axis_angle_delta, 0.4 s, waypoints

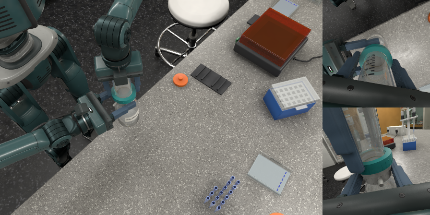R 452 -7 1065, 41 91 -4, 91 -41 -1, 56. L 448 -6 1105, 1 0 -100, 75 66 1, 66. Base. Camera 746 -326 1743, -24 44 -87, 86 51 2

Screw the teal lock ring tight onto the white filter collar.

right position: -0.3 0.3 0.1; rotation: 0.12 -0.04 0.99 2.7; gripper: 4.6
left position: -0.2 0.1 0.3; rotation: 0.19 -0.02 0.98 1.7; gripper: 8.8
base: 0.0 0.0 0.0
